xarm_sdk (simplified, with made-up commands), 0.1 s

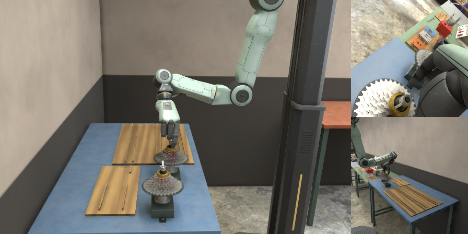R 432 190 179, 0 0 -100, -31 95 0, 42, tips 20 14 148, 19 98 150, 8 52 89, -13 48 80. Base. Camera 297 1452 678, 9 -95 -30, -99 -10 2
arm.set_servo_cartesian([431.8, 190.2, 178.9, -179.8, 0.1, -161.9])
arm.set_gripper_position(311)
arm.move_thumb(19.7, 13.7, 148.1)
arm.move_index(19.1, 97.7, 149.6)
arm.move_middle(8.2, 52.2, 89.3)
arm.move_ring(-13.3, 48.2, 80.1)
base.move(0.0, 0.0, 0.0)

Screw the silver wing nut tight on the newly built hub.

arm.set_servo_cartesian([431.8, 191.2, 178.8, -179.8, 0.1, -162.0])
arm.set_gripper_position(249)
arm.move_thumb(19.7, 20.7, 148.1)
arm.move_index(19.2, 90.7, 149.6)
arm.move_middle(8.1, 52.3, 89.9)
arm.move_ring(-13.3, 48.3, 79.9)
